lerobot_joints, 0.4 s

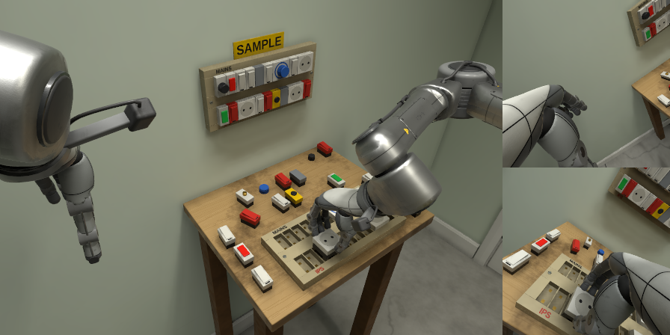R joints 77 41 -72 132 -133 97 -76, 453 -30 63, 1 7 -100, 100 0 1, 40, tips 14 21 134, 25 77 135, 6 78 135, -11 78 131. L joints 46 90 -9 114 -94 90 -143, 502 364 315, 0 0 -100, -100 0 0, 104, tips 9 10 133, 25 -112 135, 6 -113 135, -11 -113 131. Torso joints 631. Base. Camera 140 355 605, 67 -43 -60, -56 -83 -2
{"right_j1.pos": 76.8, "right_j2.pos": 40.7, "right_j3.pos": -71.8, "right_j4.pos": 131.7, "right_j5.pos": -132.8, "right_j6.pos": 97.1, "right_j7.pos": -75.9, "right_grip.pos": 39, "right_thumb_x.pos": 13.8, "right_thumb_y.pos": 21.3, "right_thumb_z.pos": 134.0, "right_index_x.pos": 25.0, "right_index_y.pos": 77.3, "right_index_z.pos": 135.4, "right_middle_x.pos": 6.2, "right_middle_y.pos": 77.8, "right_middle_z.pos": 135.1, "right_ring_x.pos": -11.4, "right_ring_y.pos": 77.9, "right_ring_z.pos": 131.1, "left_j1.pos": 45.8, "left_j2.pos": 89.8, "left_j3.pos": -8.9, "left_j4.pos": 113.7, "left_j5.pos": -93.9, "left_j6.pos": 90.0, "left_j7.pos": -143.4, "left_grip.pos": 100, "left_thumb_x.pos": 8.8, "left_thumb_y.pos": 9.9, "left_thumb_z.pos": 133.1, "left_index_x.pos": 24.9, "left_index_y.pos": -112.5, "left_index_z.pos": 134.8, "left_middle_x.pos": 6.5, "left_middle_y.pos": -112.6, "left_middle_z.pos": 135.3, "left_ring_x.pos": -11.4, "left_ring_y.pos": -113.2, "left_ring_z.pos": 131.3, "t1.pos": 631.0, "forward.pos": 0.0, "left.pos": 0.0, "turn_left.pos": 0.0}

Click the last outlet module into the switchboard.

{"right_j1.pos": 75.0, "right_j2.pos": 39.9, "right_j3.pos": -73.9, "right_j4.pos": 131.1, "right_j5.pos": -136.1, "right_j6.pos": 96.2, "right_j7.pos": -75.5, "right_grip.pos": 24, "right_thumb_x.pos": 14.8, "right_thumb_y.pos": 54.3, "right_thumb_z.pos": 124.0, "right_index_x.pos": 22.7, "right_index_y.pos": 57.9, "right_index_z.pos": 130.2, "right_middle_x.pos": 6.6, "right_middle_y.pos": 67.4, "right_middle_z.pos": 132.1, "right_ring_x.pos": -11.3, "right_ring_y.pos": 73.7, "right_ring_z.pos": 130.4, "left_j1.pos": 45.9, "left_j2.pos": 89.7, "left_j3.pos": -8.9, "left_j4.pos": 113.7, "left_j5.pos": -94.0, "left_j6.pos": 90.0, "left_j7.pos": -143.4, "left_grip.pos": 100, "left_thumb_x.pos": 8.8, "left_thumb_y.pos": 9.9, "left_thumb_z.pos": 133.1, "left_index_x.pos": 24.9, "left_index_y.pos": -112.5, "left_index_z.pos": 134.8, "left_middle_x.pos": 6.5, "left_middle_y.pos": -112.6, "left_middle_z.pos": 135.3, "left_ring_x.pos": -11.4, "left_ring_y.pos": -113.2, "left_ring_z.pos": 131.3, "t1.pos": 631.0, "forward.pos": 0.0, "left.pos": 0.2, "turn_left.pos": 0.0}
